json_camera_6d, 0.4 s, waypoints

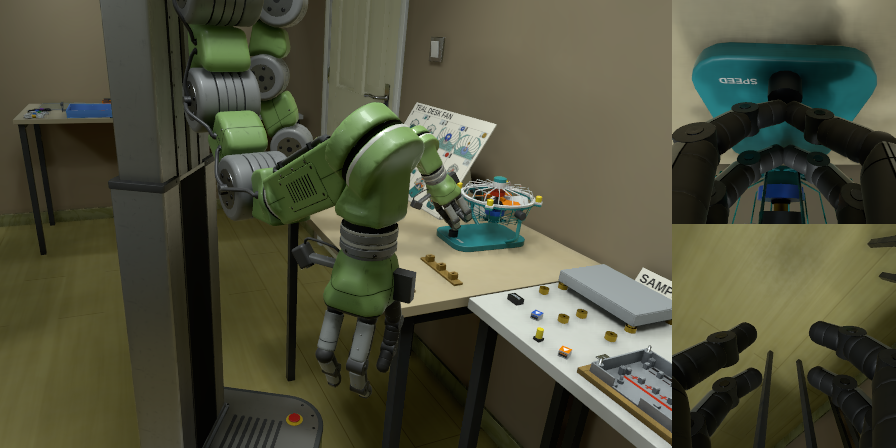R 27 165 584, -4 93 36, 47 -30 83, 35, tips 19 -26 146, 18 25 147, -18 25 147, -18 -25 146. L 325 -6 1344, 50 73 47, -32 -35 88, 0, tips 18 6 143, 18 -5 143, -18 -5 144, -18 5 144. Base. Camera 516, 5 -93 -36
{"right": {"position": [0.027, 0.165, 0.584], "rotation": [-0.881, -0.203, 0.428, 0.472, -0.301, 0.829], "gripper": 0.035, "thumb": [0.019, -0.026, 0.146], "index": [0.018, 0.025, 0.147], "middle": [-0.018, 0.025, 0.147], "ring": [-0.018, -0.025, 0.146]}, "left": {"position": [0.325, -0.006, 1.344], "rotation": [-0.808, 0.586, -0.055, -0.317, -0.354, 0.880], "gripper": 0.000, "thumb": [0.018, 0.006, 0.143], "index": [0.018, -0.005, 0.143], "middle": [-0.018, -0.005, 0.144], "ring": [-0.018, 0.005, 0.144]}, "base": [0.000, 0.000, 0.000]}

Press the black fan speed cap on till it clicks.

{"right": {"position": [0.031, 0.166, 0.585], "rotation": [-0.881, -0.206, 0.427, 0.472, -0.299, 0.829], "gripper": 0.035, "thumb": [0.019, -0.026, 0.146], "index": [0.018, 0.026, 0.147], "middle": [-0.018, 0.026, 0.147], "ring": [-0.018, -0.025, 0.146]}, "left": {"position": [0.325, -0.017, 1.339], "rotation": [-0.813, 0.579, -0.060, -0.317, -0.353, 0.880], "gripper": 0.042, "thumb": [0.018, 0.030, 0.147], "index": [0.018, -0.031, 0.147], "middle": [-0.018, -0.028, 0.147], "ring": [-0.018, 0.027, 0.147]}, "base": [0.000, 0.000, 0.000]}
